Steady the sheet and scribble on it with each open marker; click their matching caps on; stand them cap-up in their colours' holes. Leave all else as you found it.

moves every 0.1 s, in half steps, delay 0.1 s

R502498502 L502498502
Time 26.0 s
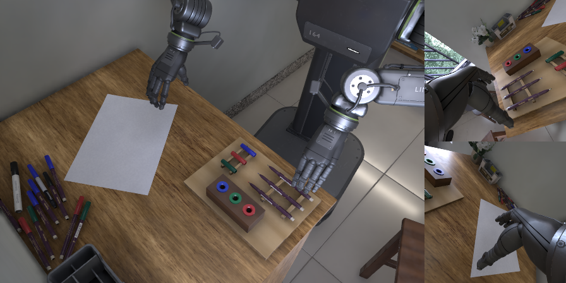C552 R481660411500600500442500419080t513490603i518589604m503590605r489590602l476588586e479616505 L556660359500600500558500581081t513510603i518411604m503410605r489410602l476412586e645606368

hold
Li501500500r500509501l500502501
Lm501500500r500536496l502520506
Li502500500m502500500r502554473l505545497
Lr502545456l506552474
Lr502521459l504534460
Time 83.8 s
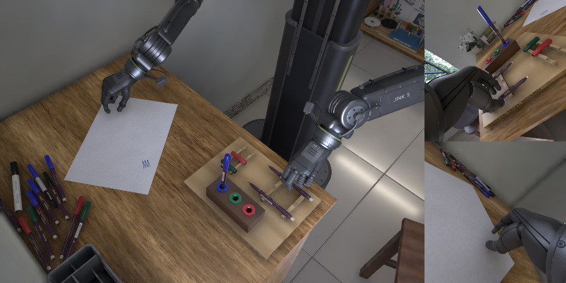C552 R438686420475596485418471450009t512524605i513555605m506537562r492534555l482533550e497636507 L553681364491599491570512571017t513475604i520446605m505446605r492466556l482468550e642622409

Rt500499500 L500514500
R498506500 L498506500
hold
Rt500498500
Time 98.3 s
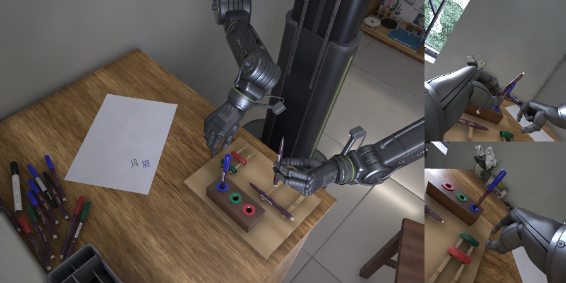C552 R511673378488599488430483431009t513524605i513555605m506537562r492534555l482533550e516639474 L542658358408509538539522589004t512469604i519452605m505452606r492464547l482465543e641611380

R521516491500498498500 L507502492
hold
hold
hold
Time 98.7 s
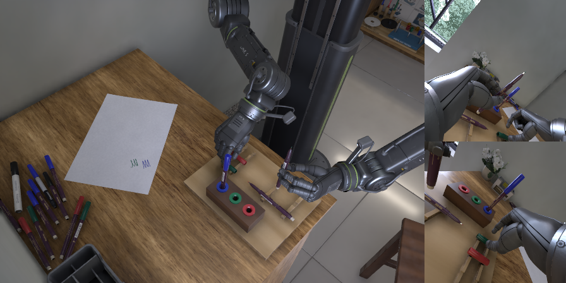C552 R516676375489599489431484430009t513524605i513555605m506537562r492534555l482533550e514638470 L544658355408500539538512592004t512469604i519452605m505452606r492464547l482465543e640611379

hold
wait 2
R498498504 L500498504
hold
hold
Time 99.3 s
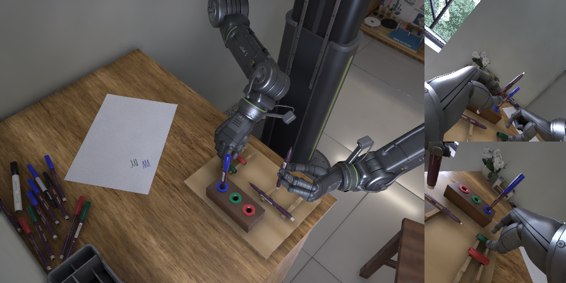C552 R516676375489599489431484429009t513524605i513555605m506537562r492534555l482533550e514638470 L544658356408500539538512592004t512469604i519452605m505452606r492464547l482465543e640611379

hold
R500500502
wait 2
R500508502e494498496
R500516502e488498495
R500524502e484496493
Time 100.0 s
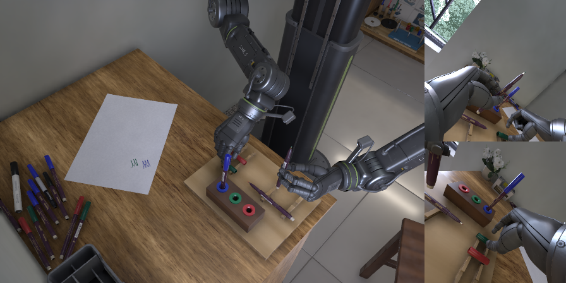C552 R516677375489599489431484429009t513524605i513555605m506537562r492534555l482533550e513638470 L544658356408500539538512592004t512469604i519452605m505452606r492464547l482465543e640610379

R500524502e483496491
R500524502e483496491 Lt502483493
R498520502e484496493
Re488498495
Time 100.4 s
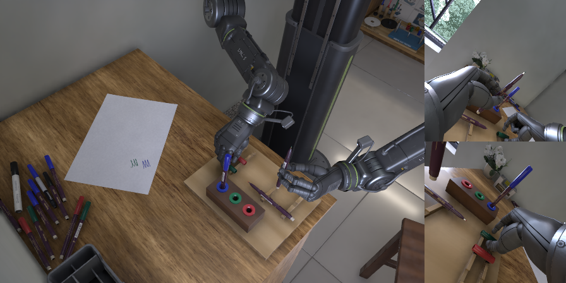C552 R516681375489599489431484430009t513524605i513555605m506537562r492534555l482533550e511637468 L544658356408500539538512592004t512469604i519452605m505452605r492464547l482465543e640610379

hold
hold
hold
Rt500503500i500498500 Lt501485494i500507497
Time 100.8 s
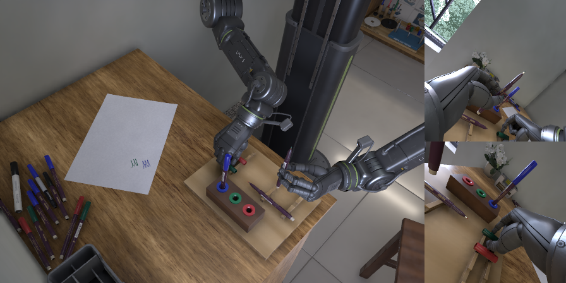C552 R516683375489599489431484429009t513524605i513555605m506537562r492534555l482533550e509637468 L544658356408500539538512592004t512469604i519452605m505452605r492464547l482465543e640610379

Rt500505500i500496500 Lt500487495i500506498m500507497
Rt500505500i500496500 Lt500488496i500505498m500506498
Rt500505500i500496500 Lt500489496i499504499
Rt500505500i500495500 Lt500489497m500506498
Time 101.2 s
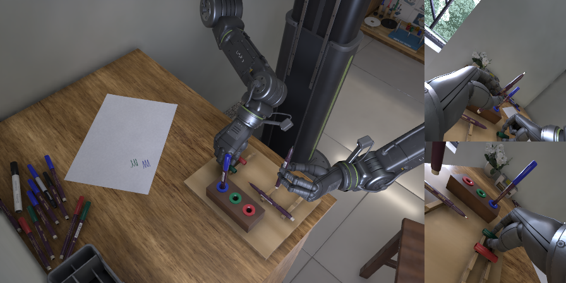C552 R516683375489599489431484429003t513528605i513552605m506537562r492534555l482533550e509637468 L544658356408500539538512592005t512470604i520452605m505452606r492464547l482465543e640610379

Rt500500499 Lt500490497i499503499
Rt500504499i500497499 Lm500506497
Rt501508497i502493497m500500498r499500498l501500499
Rt501511497i501492497m500500497l501500498 Lt500490497
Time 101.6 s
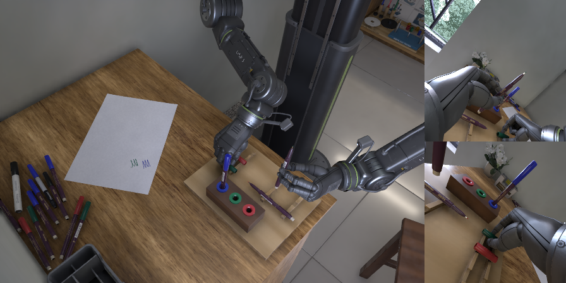C552 R516683375489599489431484429002t513529605i513550606m506537562r492534555l482533550e509637468 L544658356408500539538512592005t512470605i520452605m505452606r492464547l482465543e640610379

Rr500500497
Ri501492497m500500497l501500498 Lt501491497
Rr500500498l500500498 Lm499505498
Rm500500497r500500498
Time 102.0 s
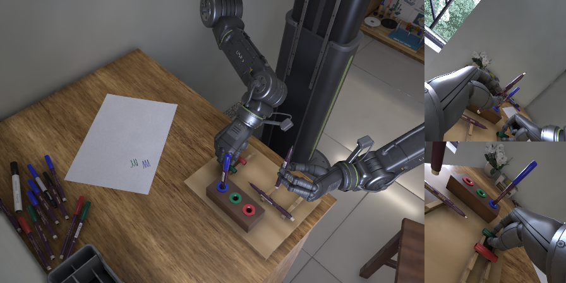C552 R516683375489599489431484429001t513530604i513550605m506537558r492534552l483533547e509637468 L544658356408500539538512592005t512470605i520452605m505452606r492464547l482465543e640610379

hold
Rm500500497r500500498l500500498
R502486502500496504500
R502462504501488510500
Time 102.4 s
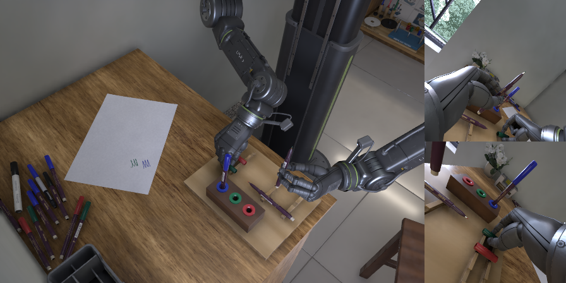C552 R516683375489599489431484429001t513530604i513550605m506537555r492534550l482533545e509637468 L544658356408500539538512592005t512470604i520452605m504452606r492464547l482465543e640610379

R502444504503476520500m500500498r500501498l500501498e499502510
R504440504504462534500e503504518
R506442504505450548500e499504520
R510440501506442558500e483502515
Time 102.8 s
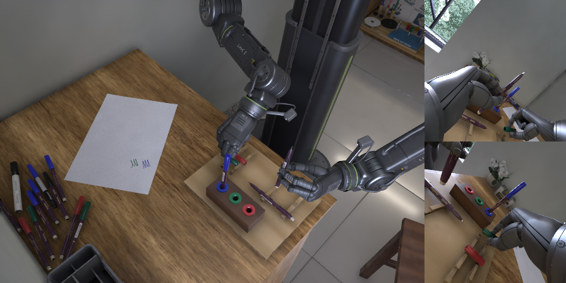C552 R516674375478597488445478419001t513530604i513550605m506537553r492535548l482534543e509637469 L544658356408500539538512592005t512470604i520452605m504452606r492464547l482465543e640610379

R514432499506440564500r499501499l500501500e483502513
R520420497504442566500e476498504
R524410496502444568500e482498503
R530402494500446570500e482496497
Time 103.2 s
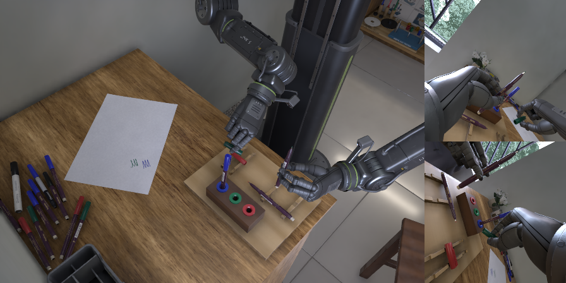C552 R518662374450584478487468406001t513530604i513550605m506537553r491535547l482535543e506638472 L544658356408500539538512592005t512470604i520452605m504452606r492464547l482465543e640611379

R532398492499448572500
R532398492497452574500e475492486
R535402490493454577500e481492483
R541410485491458579500
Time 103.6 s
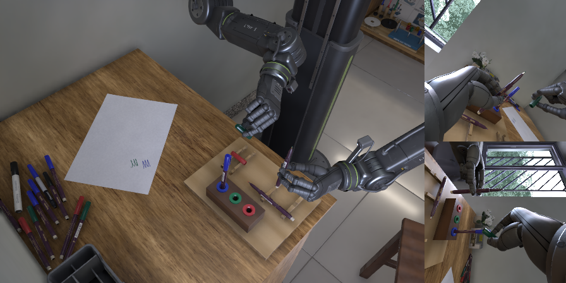C552 R523644372429557459529471409001t513530604i513550605m506537553r491536547l481535543e502636470 L544658356408500539538512592005t512470604i520452605m504452606r492464547l482465543e640610379

R553426479489462577500
R562444472487466573500
R570466466486472565500
R574486463486478557500
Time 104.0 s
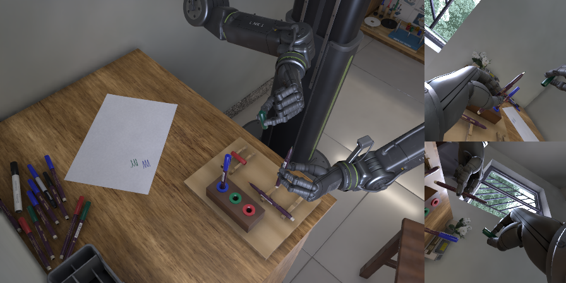C552 R532631367423520440558485420001t513530604i513550605m506537553r491536547l481535543e499634465 L544658356408500539538512592005t512470604i520452605m504452606r492464547l482465543e640610379

R572498465487482547500
R564506470488486539500
R549506477492490527500
R527504488495494514500 L498498504
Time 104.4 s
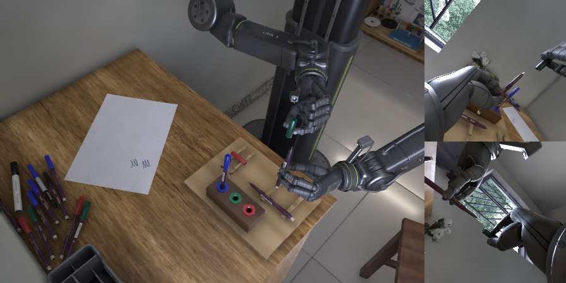C552 R544629361427494432568497427001t513530604i513550605m506537553r491536547l481535543e503632457 L544658356408500539538512592005t512470604i520452605m504452606r492464547l482465543e640610379

hold
hold
R500500502500500500500
hold
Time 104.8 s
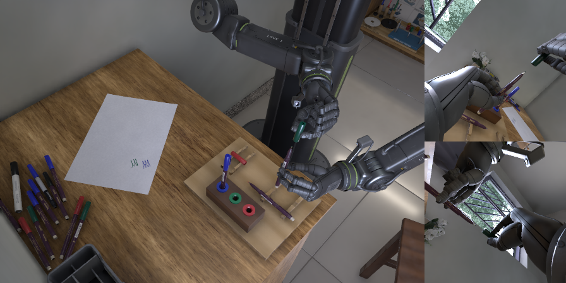C552 R546630359429490431570499428001t513530604i513550605m506537553r491536547l481535543e505631455 L543658356408500539538512592005t512470604i520452605m504452606r492464547l482465543e640611379

R500498502
R498500504
R494504502498500494500t501507498i501493498
R492510503497498490500i501494498m500500501r500500501
R492516501497498490500t501506498i501495499l501499501
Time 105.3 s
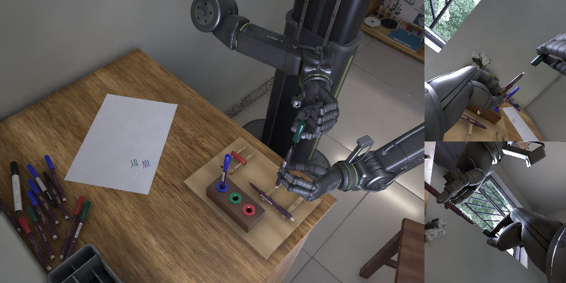C552 R546630359428490431570498428001t513530604i513550605m506537553r491536547l481535543e505631455 L543658356408500539538512592005t512470604i520452605m504452606r492464547l482465543e640611379

R494520502m500500502
R496526500r500500501l501499502
R498532500t500504499m500500502r500500501
R498536500r500500501
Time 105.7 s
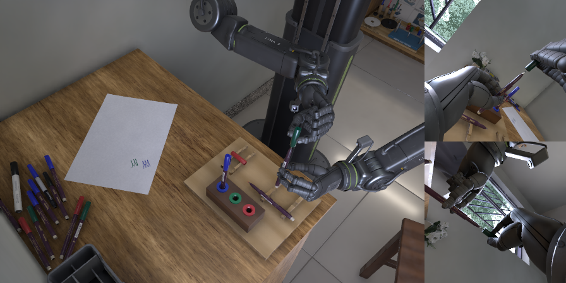C552 R545634359429493430570495429001t513531604i513551606m506537555r491535548l482534544e504632456 L543658356408500539538512592005t512470604i520452605m504452606r492464547l482465543e640611379

R498538500r500500501e519508511
R498534500t501505499e523510515
R498528502i500495499e521510515
R500516502m500500501e515506509
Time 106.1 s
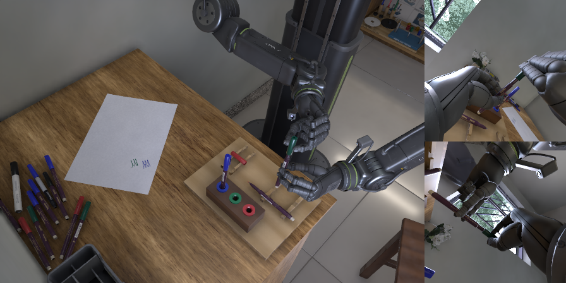C552 R544640359429492430570495429001t513530605i514550605m506537556r491535550l482534545e506633458 L543658356408500539538512592005t512470604i520451605m504452606r492464547l482465543e640610379

R500508502l500500501e508504503
Re504500500
hold
hold
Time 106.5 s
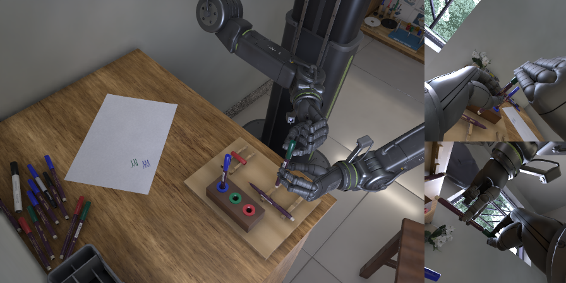C552 R544642358429493430570495429001t513530605i513550606m506537557r491535550l482534546e508634459 L543658356408500539538512592005t512470604i520451605m504452606r492464547l482465543e640611379

hold
Rt500502499i500498499
Rt500501500i500499500
R500494504504500500500t500499500i500501500
R500488504510500499500t500498500i500502500 Lt499491497i499504499m501505498
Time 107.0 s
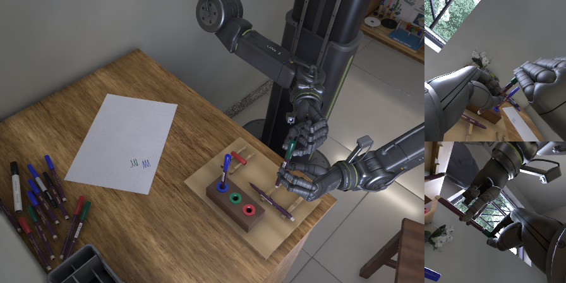C552 R544642358429493430570495429002t513529605i513551606m506537557r491535550l482534546e508633459 L543658356408500539538512592005t512470604i520451605m504452606r492464547l482465543e640610379

R498474502522502497500t500498500i500502500
R496458502532502494500t500497500i499503500 L498498502
R482450503538500494500t500494500i499505500m500500502r500500502l500500501e481494489 L484498505502500498500
R466450504538498494500m500499503r500498503e454484475 L468498506504500496500
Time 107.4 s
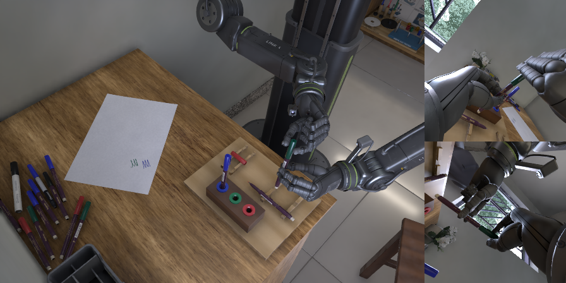C552 R544639358428501431569501428005t513527605i513553606m506537557r491535550l482534546e508634460 L543658356408500539538512592005t512470604i520452605m506452606r492464547l482465543e640611379

R442462508528498496500i500502500m499499503r500499504l500500501e428476476 L446500507506500496500
R424476509t500499500m499499503r500499503l500500501e419478493 L432500506506500494500
R412490508l500500501e416476503 L426502501508500494500
R410500500m500500502r500500501l500500501e423478511 L427502493506500494500
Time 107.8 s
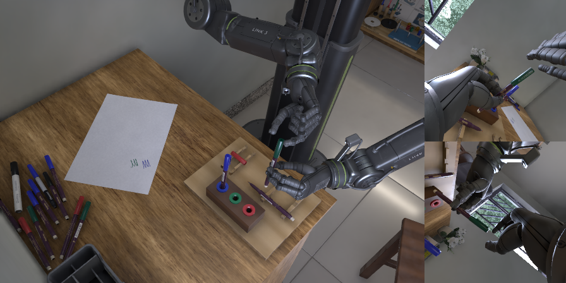C552 R536633359429515431570512430011t513522605i513556606m505536560r491534554l481534547e498631457 L536658356408501539539509592005t512470604i519452605m506452606r492464547l482465543e637614379

R423506491r500500501l500500501 L437502480504500496500
R439510482 L450504473
R459514479 L464506474t501491497
R473518482l501500501 L477510479
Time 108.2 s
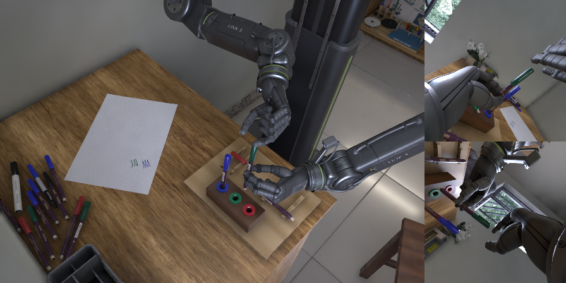C552 R522634358429516432570512430011t513522605i513556606m505536562r491534555l481534548e488628458 L525659354408502539539505592005t512470604i519452605m506452606r492464547l482465543e630618377

R485514491 L487508489
hold
Rl500499501
hold
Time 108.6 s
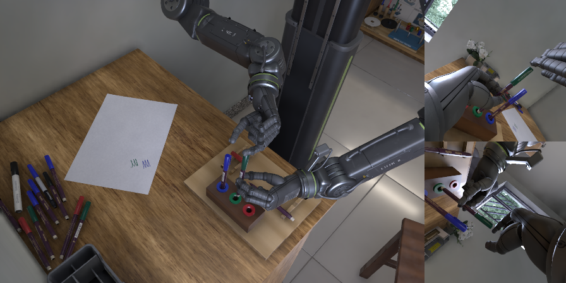C552 R519636355429516432570512430011t513522605i513556606m505536562r491534555l482534549e486627458 L522661351408503539539505592005t512470604i520452605m506452606r492464547l482465543e626619376

hold
L500500502506500496500
R502500502 L498500500510500493500
R502504504 L498502502510500493500
R502510504 L500502502
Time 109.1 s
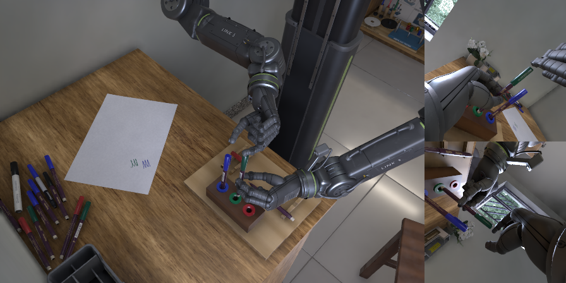C552 R519636355429516432570512430011t513522605i513556606m505536562r491534555l482533550e486627458 L521661351408503539539502592005t512470604i520452605m506452606r492464547l482465543e627619376

R500514504
R500518502 L500500502
R500518502
R500518502i500500499
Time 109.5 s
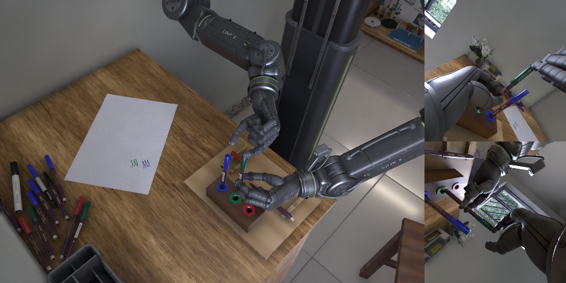C552 R519638355429515432570512430011t513522605i512556606m505536562r491534555l482533550e487628459 L522661351408504539539499592005t512470604i519452605m506452606r492464547l482465543e627619375

R498516504
hold
R498506502 Lt502491497m499506497
R498496502i501499500
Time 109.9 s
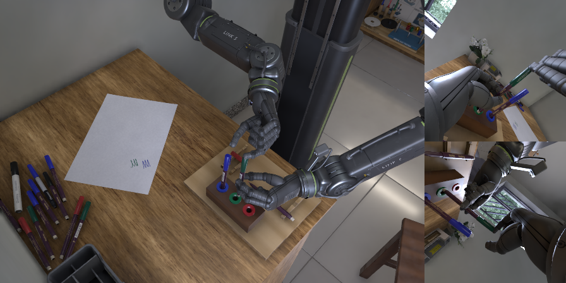C552 R519639355429515431570511430011t513522605i512557605m505536562r491534555l482533550e488628459 L522661351408504539539499592005t512470604i519452605m506452606r492464547l482465543e627619375

R498482502
R498472502
R498472502
R500482504
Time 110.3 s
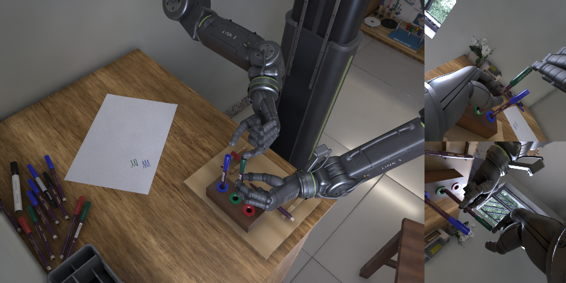C552 R519638355429516432570512430011t513522605i513556605m505536562r491534555l482533550e487628459 L521661350408504539539499592005t513470604i519452605m506452605r492464547l482465543e627619375

R500492504
Ri499500500
hold
hold
R501498492488500501500 L496496500498500502500
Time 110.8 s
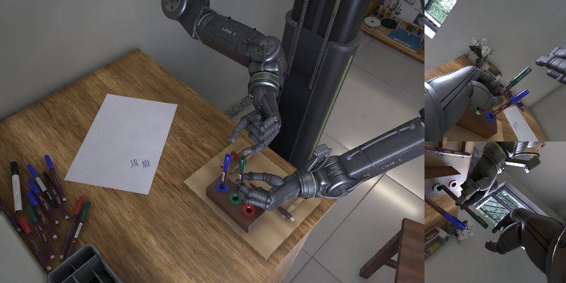C552 R519635355429516432570512430011t513522605i513556605m505536562r491534555l482533550e487627458 L521661350408504539539499592005t513470604i519452605m506453605r492464547l482465543e627619375

R503500482476500504500 L494494496496500506500
R504510476468502504500 L492496495497500508500
R504520476468502506500 L492498495497500508500
R505534486478500503500e524508496 L494502498498500506500
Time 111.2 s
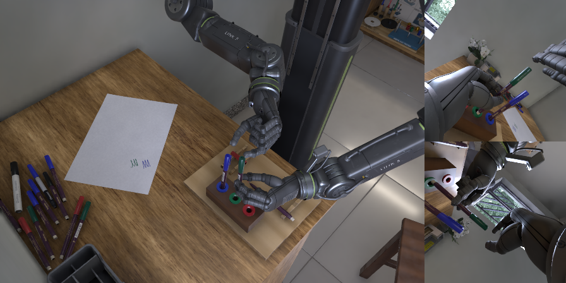C552 R519635352428508431569506428011t513522605i512556605m505536562r491534555l482533550e489628458 L521661350408502539539501592005t513470604i519452605m506453605r492464547l482465543e626619375

R504542494 L496504500
R502544502 L498506502
R500540502 L498508502
R500526504 L500506502
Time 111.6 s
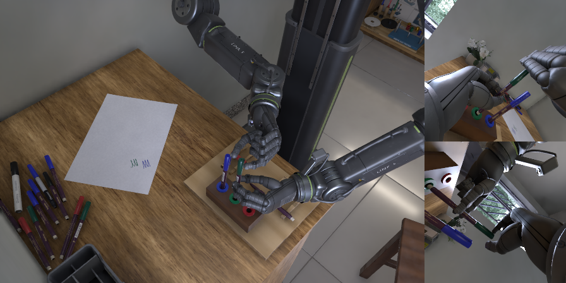C552 R520642350428500431569500428011t513522605i512556605m505536562r491534555l482533550e493630458 L520661349408500539539503592005t513470604i519452605m506453605r492464547l482465543e624620375

R500512502
hold
hold
hold
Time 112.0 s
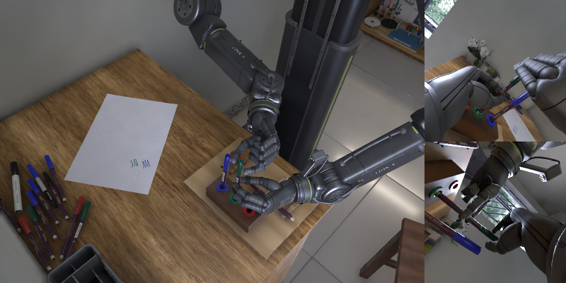C552 R520645350428500431569500428011t513522605i512556605m505536562r491534555l482533550e494630458 L520662349408500539539503592005t513470604i519452605m506453605r492464547l482465543e623621375

R498502502t500506499i501496500 L500502502
R498508502 L500508502
R498510502t500506500i500496500 L500510502
R500510502t500504500i500496500 L500510502
Rt500503500i500496500
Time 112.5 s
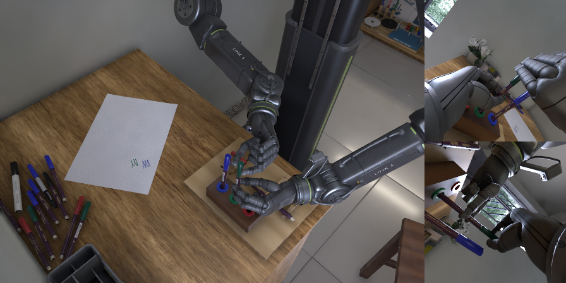C552 R519647350428500431569500428003t513528604i513552605m505536562r491534555l482533550e494630458 L520664349408500539539503592005t513470604i519452605m506453605r492464547l482465543e622621375

Rt500504500i501495500
Rt500501500i500499500
Rt500505498i500496498m500500499r500500499l501500499
Rm500500498r500500497l501500498
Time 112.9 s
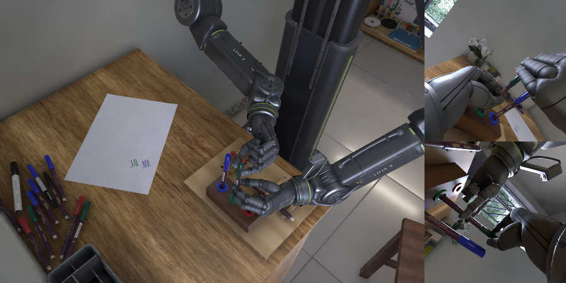C552 R520647350428500431569500428002t513529605i513550606m505536562r491534555l482533550e495630458 L520664349408500539539503592005t513470604i519452605m506453605r492464547l482465543e622621375

Rt501507498i501494498m500500497
Rt501506499l500500498
Rm500500497r500501498
Rl500501498 Lt501495499i500502499m500502499
R500500502 Lt499500500i500501500m500501500
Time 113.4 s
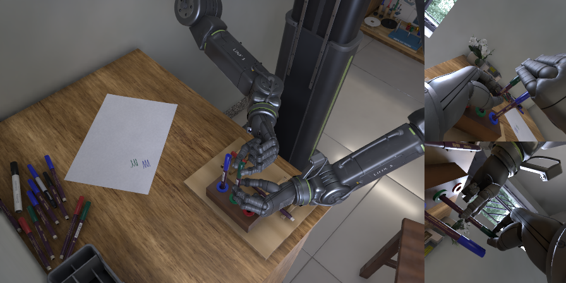C552 R520647350428500431569500428000t513530605i513549605m505537559r492534552l482533547e495630458 L520664349408500539539503592005t513470604i519452605m506453605r492464547l482465543e622621375

R500504502 Lt500501500i500499500m500499500
R500506502 L502498502t500501500i500498500m500498500
R500512504 Lt500502500i500497500m500497500
R500516504 Lt501503500i500497500m500497500
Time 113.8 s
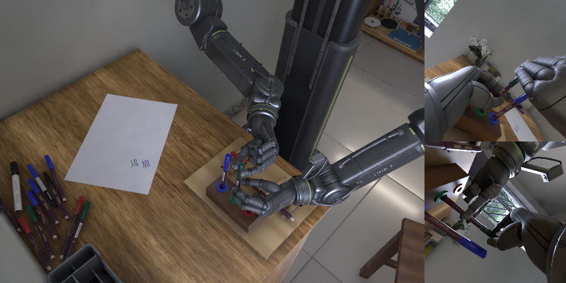C552 R520648350428500431569500428000t513530605i513549605m505537558r492535551l482534546e495630458 L520664349408500539539503592009t512472605i520450605m506451606r492464547l482465543e622621375

R500522504 L502498502i500497500m500495500r500501501l500501501
R500522502 Lt500502500i500497500r500502503l500500502
R500518502 L502498502r500501505l500501503
Lr500501504l501502503
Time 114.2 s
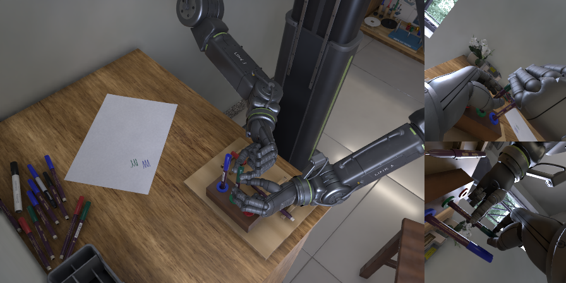C552 R519652350428500431569500428000t513530605i513549605m505537558r492535551l482534546e496631458 L520664349408500539539503592016t513475605i520447605m506446606r492466549l482465544e622621375

Ll501501504
Lr500500502l500500503
Lr500500502
Ll500500501
